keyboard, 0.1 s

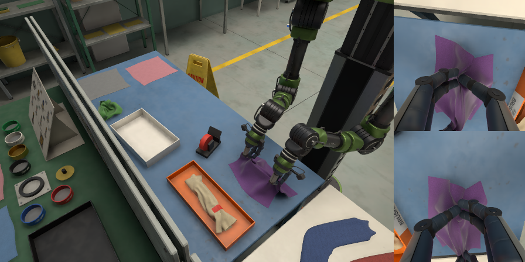R 213 868 679, 0 100 0, 82 0 57, 0, tips 0 -6 143, 12 6 144, -12 6 144. L 300 874 549, 0 100 0, -81 0 -59, 0, tips 0 8 143, 12 -8 145, -12 -7 145. Base. Camera 944, -2 72 69, 100 3 0

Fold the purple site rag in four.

R> r7 L> d2 r8
